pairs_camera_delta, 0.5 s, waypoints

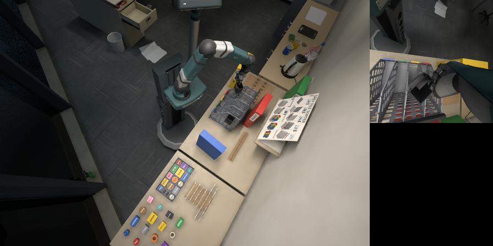R 442 -305 1341, 23 81 54, -18 -51 84, 0, tips 20 60 114, 23 70 99, 5 73 105. Base. Camera 2286, 3 -36 -93

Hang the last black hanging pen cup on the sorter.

position x=+116 y=-77 z=+31 rotation rx=-1.8 ry=-11.3 rz=-30.9 thumb thumb_x=+1 thumb_y=+8 thumb_z=-6 index index_x=+0 index_y=-1 index_z=+1 middle middle_x=+1 middle_y=-1 middle_z=+0 | base forward=+0 left=+0 turn_left=+0.0
